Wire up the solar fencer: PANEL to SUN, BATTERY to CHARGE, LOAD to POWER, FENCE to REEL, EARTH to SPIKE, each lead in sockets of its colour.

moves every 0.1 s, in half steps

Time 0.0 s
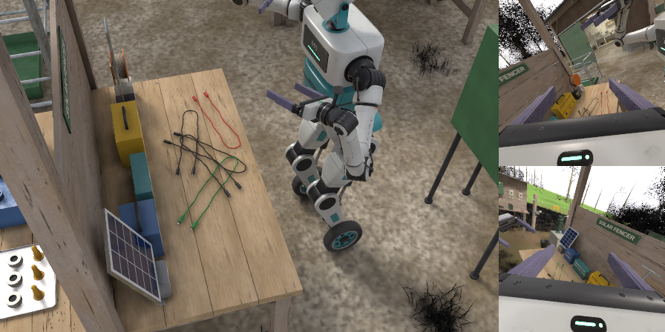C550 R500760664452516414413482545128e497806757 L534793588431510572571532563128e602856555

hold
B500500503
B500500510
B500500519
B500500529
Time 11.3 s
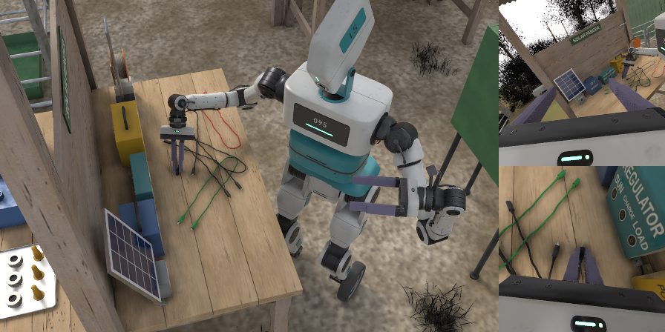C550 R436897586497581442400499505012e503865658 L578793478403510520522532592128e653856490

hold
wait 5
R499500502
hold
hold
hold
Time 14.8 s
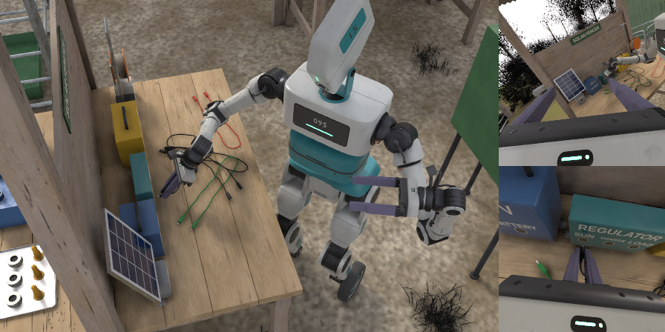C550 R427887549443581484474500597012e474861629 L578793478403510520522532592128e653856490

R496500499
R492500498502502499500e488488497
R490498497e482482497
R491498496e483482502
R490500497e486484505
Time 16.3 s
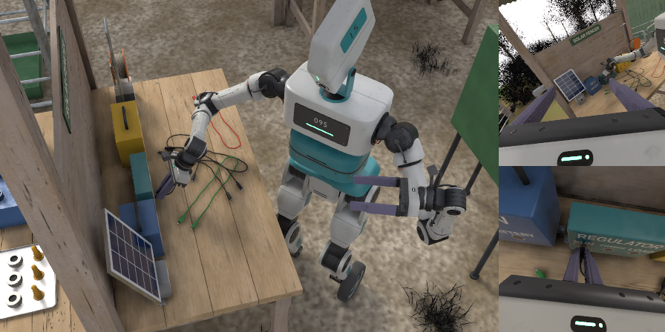C550 R423887548444582486475500597012e466850631 L578793478403510520522532592128e653856490

R474494497e491486504
R478494498e495492503
R478494498498502508500e498496501
hold
hold
R486496498498502506500
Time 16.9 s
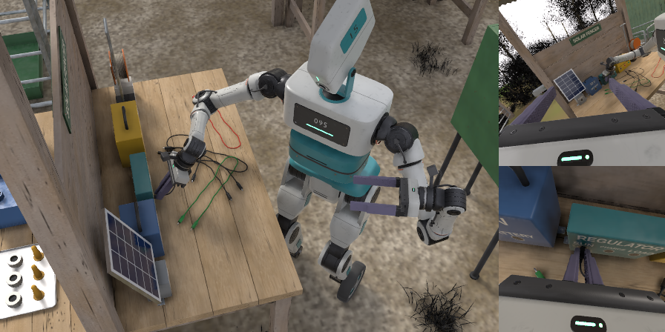C550 R422887548444582485474500597012e464848631 L578793478403510520522532592128e653856490

R494498500499502504500
R498500499
R500500500499500502523
hold
hold
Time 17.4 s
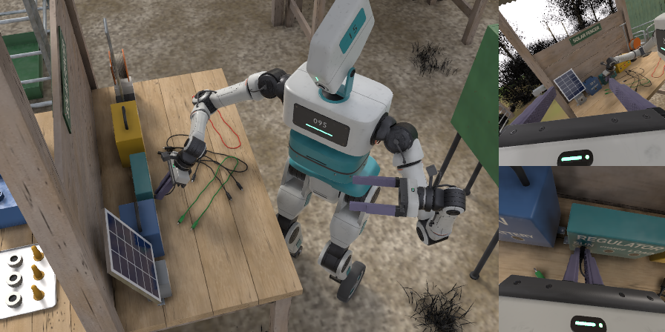C550 R422887548444581485474500597018e464848631 L578793478403510520522532592128e653856490

hold
hold
hold
hold
R508494502
R515484504e490482506
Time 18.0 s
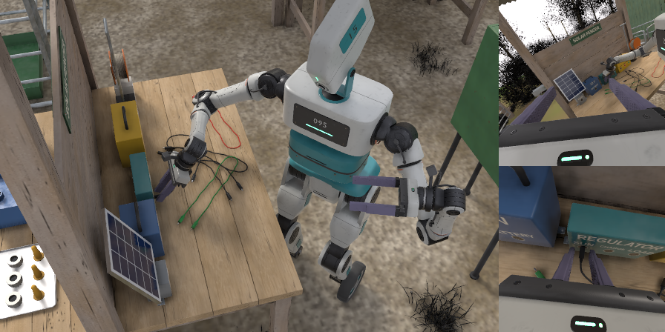C550 R423887548444581485474500597035e464848631 L578793478403510520522532592128e653856490

R525472509500498500500e485468510
R532464513500494500500e489468518
R533466517500484500500e495464536
R528472518500472500500e500458554
R517484515500472500500
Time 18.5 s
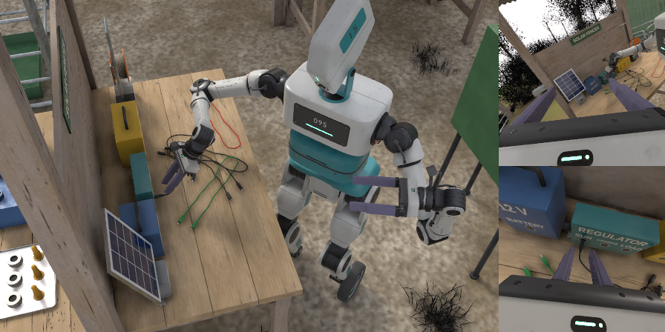C550 R431879552445581478463500593035e462838640 L578793478403510520522532592128e653856490

R508496510501476498500
R504500509501478498500
R502500509500478500500
R501500511500480500500e501432533
R505502505500478500500e507452529
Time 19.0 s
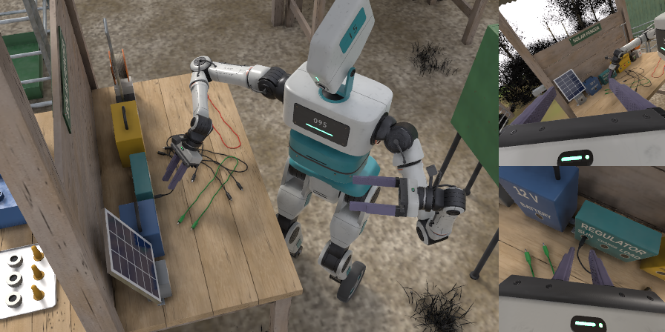C550 R432878555451581468444499583035e462822652 L578793478403510520522532592128e653856490

R509502504500478500500e515484529
R508502508500480500500e525520531
R505502512500482500500
R503502513500482500500
R505502512500480500500
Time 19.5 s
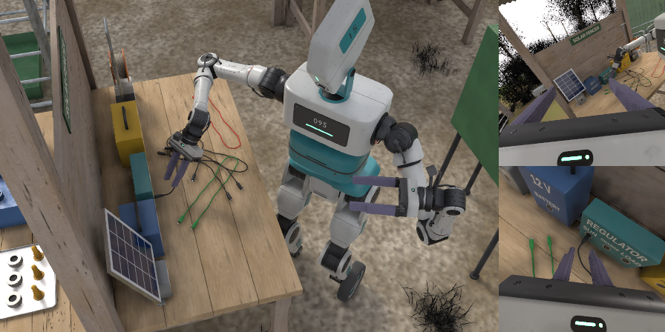C550 R434878557459581459429500570035e469827659 L578793478403510520522532592128e653856490

R507502512500478500500
R522504525500466500500
R543506542500450500500
R555510556500446500500
R558518561499452502500
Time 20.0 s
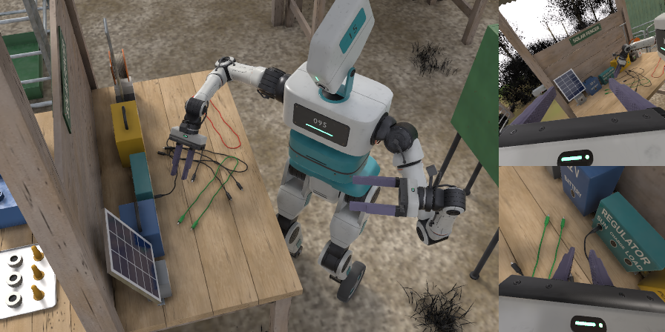C550 R443880566477581446408500540035e487838670 L578793478403510520522532592128e653856490

R553526557499466502500e586530533
R541530550502480501500e578540517
R528528536502490501500e559534505
R515522521e536516503
R508512510
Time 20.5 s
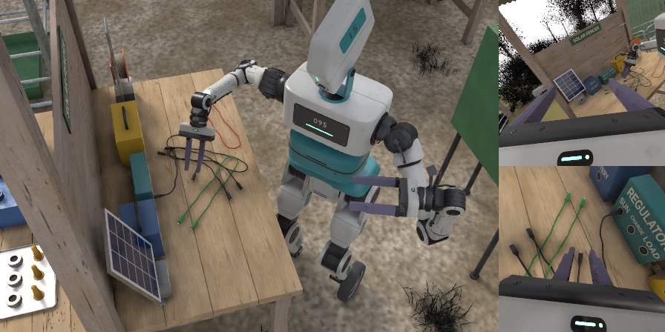C550 R452887578486581443403499523035e506846676 L578793478403510520522532592128e653856490

hold
hold
R498506499
R498514501501498498495
R499522502
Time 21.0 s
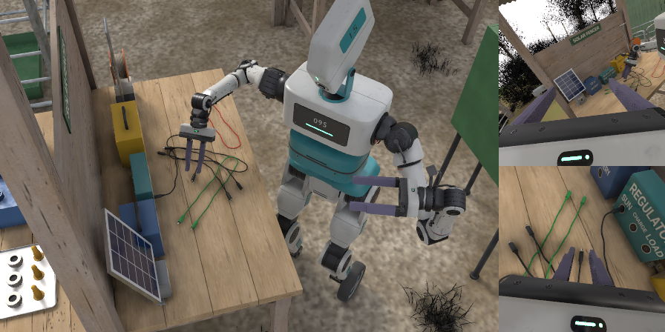C550 R452888578487581443403500523035e506846676 L578793478403510520522532592128e653856490

R500528500500498500493
R498532499
R498532501500498500500
R499524502
R499516502
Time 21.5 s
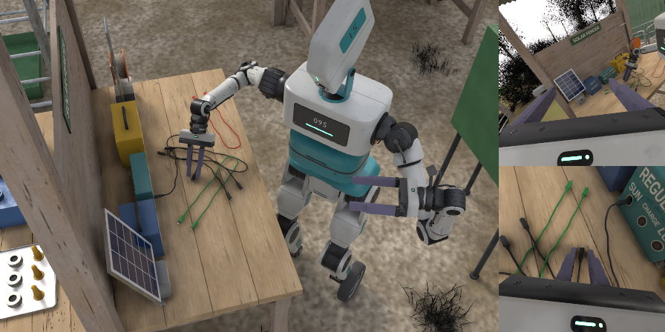C550 R452896578488581443402500521028e508848675 L578793478403510520522532592128e653856490

R500508500
hold
R500500500500500500473
hold
hold
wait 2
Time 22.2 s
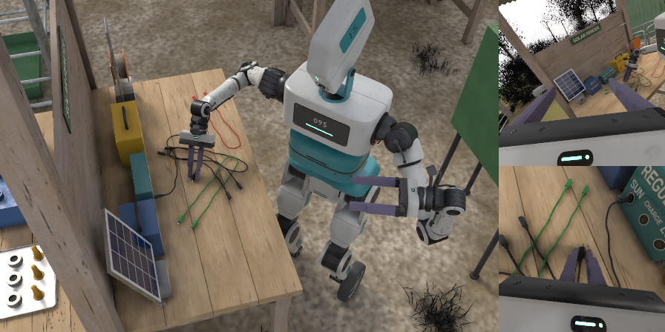C550 R452897578488581443402500521012e508848675 L578793478403510520522532592128e653856490

hold
hold
hold
R499490496
R501478490
R497462479500502500500
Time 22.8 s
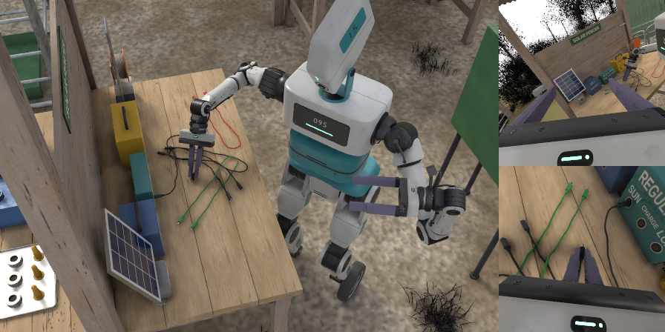C550 R452894577488581443402500521012e507848675 L578793478403510520522532592128e653856490

R493452465500506500500
R480454443500514500500
R470462424498524499500
R462476407498532499500
R461488399498538499500e382466429
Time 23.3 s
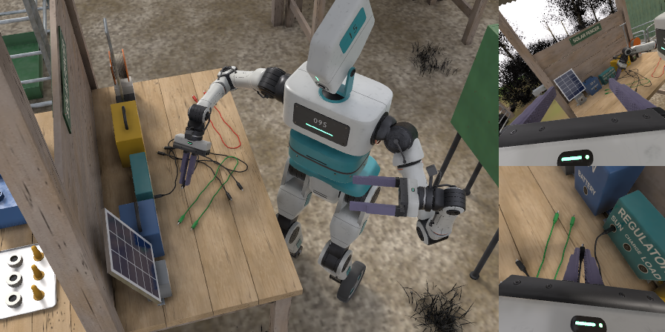C550 R445884557476581447409500541012e487846665 L578793478403510520522532592128e653856490

R468494411498536501500e397460429
R480496428498530501500e429480432
R488496437498526499500e451504427
R491498433498526499500e468536411
R498498423498528499500
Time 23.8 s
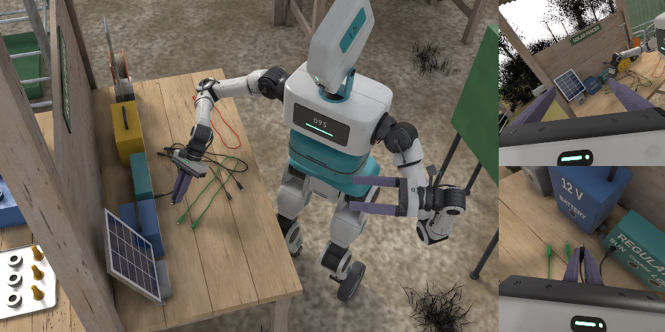C550 R440884537462581455424500565012e467844644 L578793478403510520522532592128e653856490

R504496414498528501500
R511494404498528501500
R518496393499530502500e501528347
R526496385499530502500e490488349
R529494383498528501500e490462357
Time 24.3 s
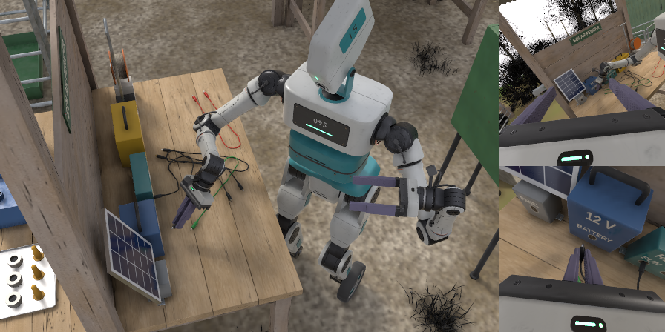C550 R445883509449580468446499584012e467855605 L578793478403510520522532592128e653856490

R530494388498526499500e498448365
R534496389498524499500e510438368
R535496389498522499500e524432372
R535498389498522499500e540428374
R527504399498520499500e550432389
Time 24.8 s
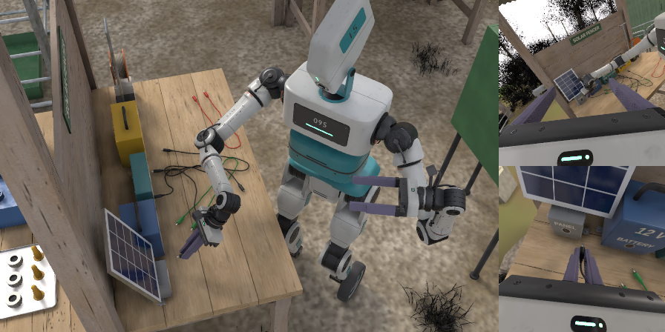C550 R453882479442579481467499594012e472838568 L578793478403510520522532592128e653856490

R512512414498516499500e555440411
R497518439498510499500e547460440
R486524461497504497500e530478465
R481526478e513488483
R482520489e504494491
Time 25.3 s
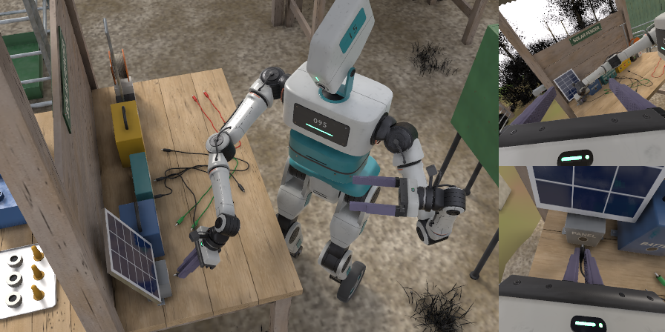C550 R450887467441579484474500597012e483827552 L578793478403510520522532592128e653856490

R490512497500500500500e503498497
hold
hold
hold
hold
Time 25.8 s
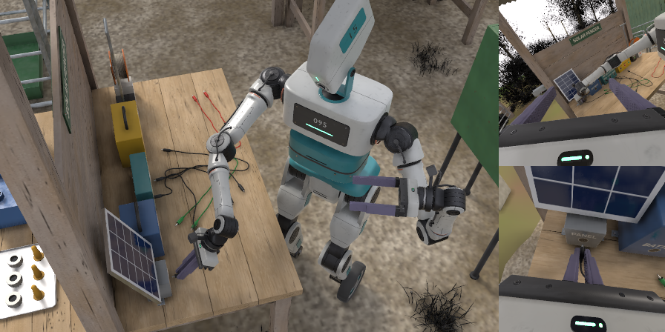C550 R450888466441579484474500597012e483827552 L578793478403510520522532592128e653856490

R498502499
R495502497
R493502496
R490500497
R492498498
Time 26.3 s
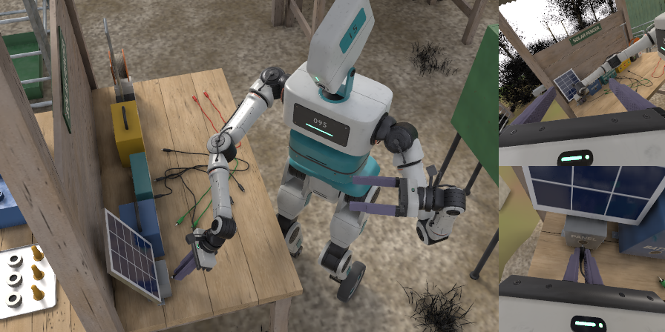C550 R448888466441579484474500597012e484827551 L578793478403510520522532592128e653856490

R492498498
R492500498
R490500497
R490500499
R488500499499500502500
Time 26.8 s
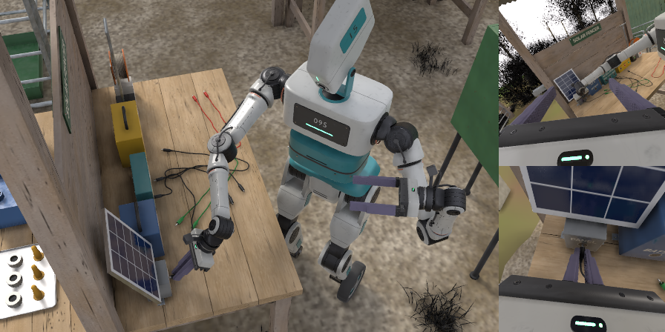C550 R446888465442580484474500597012e484826551 L578793478403510520522532592128e653856490

R486500498
R484500500
R482500499499502504500
R478498498
R477498500
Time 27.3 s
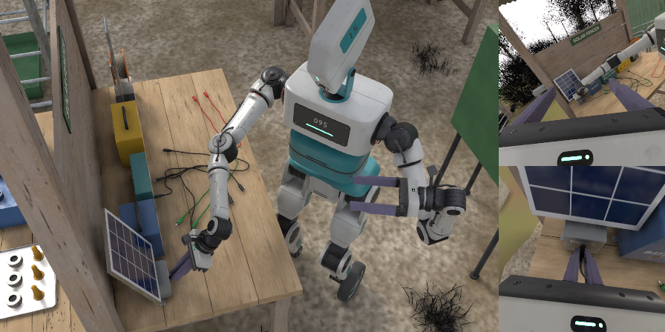C550 R445888465441579484474500597012e485826550 L578793478403510520522532592128e653856490

R477498500
hold
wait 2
R485500500
R494500500499500502500
R498500499
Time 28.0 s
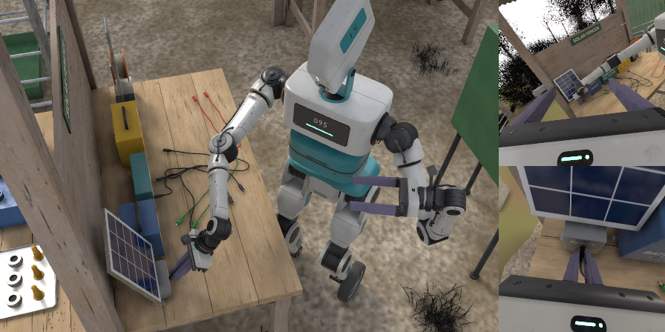C550 R445888465441580484474500597012e485826550 L578793478403510520522532592128e653856490

R500502500499500502522
hold
R500500500500500500500
hold
hold
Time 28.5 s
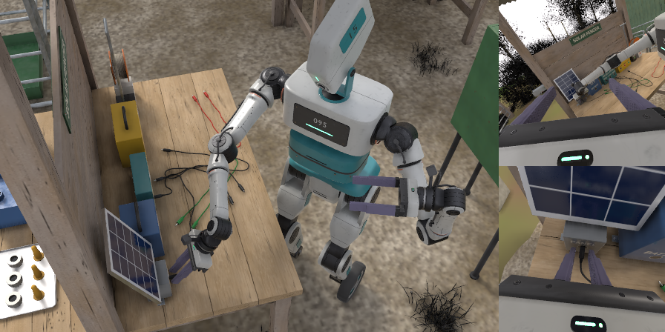C550 R445888465441579484474500597034e485826550 L578793478403510520522532592128e653856490

hold
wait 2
R506494502
R513486506
R523474508500498500500
R531466515500496500500
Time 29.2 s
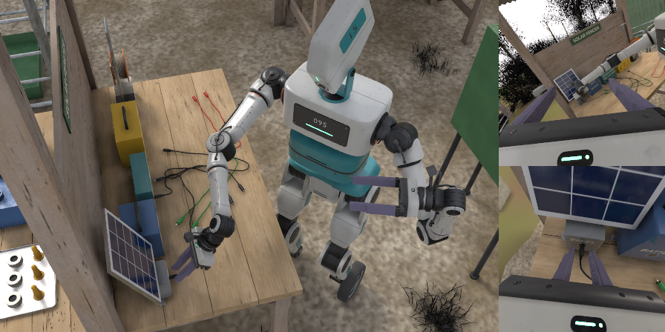C550 R448885466441579484474500596034e482825552 L578793478403510520522532592128e653856490

R536464528500490500500
R534468544502480501500
R525476562501468502500
R517488577499460502500
R512494588499454502500
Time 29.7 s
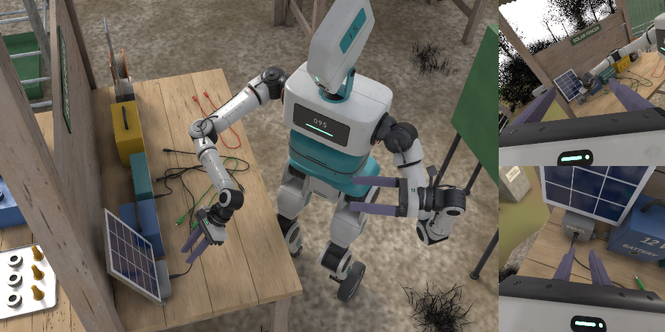C550 R456877479445578470452500588034e465825570 L578793478403510520522532592128e653856490

R512496594499448502500
R515496599499446502500
R517498602499446502500
R517498602499446502500
R517498600498446501500
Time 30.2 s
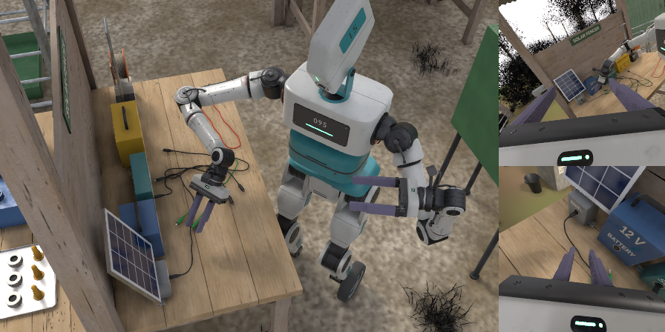C550 R460875506464576445416499554034e451822611 L578793478403510520522532592128e653856490

R517496593498450499500
R515496583498456499500
R511498559498468499500
R507498537500480500500
R504500518500490500500
